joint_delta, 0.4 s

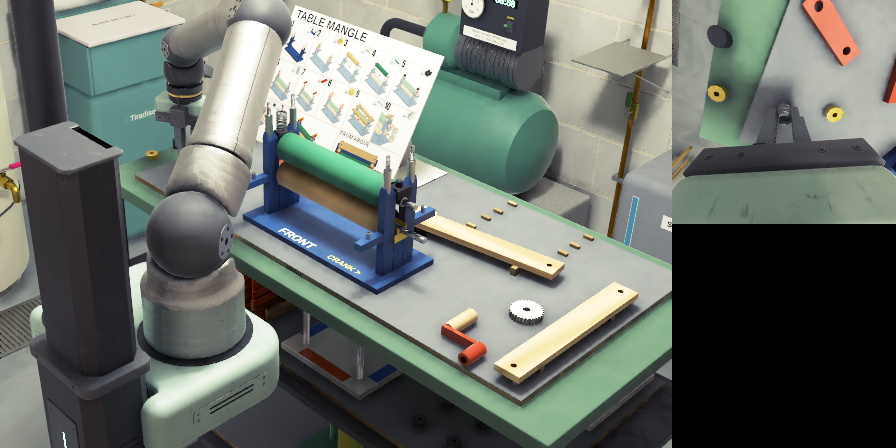R joints -28 56 45 79 -42 62 50, 405 499 41, 0 0 -100, 50 -86 0, 19. Torso joints 527. Base. Camera -645 -963 904, 62 61 -50, 71 -70 2

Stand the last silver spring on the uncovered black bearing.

R517482522504503522506481 T499 B500500500
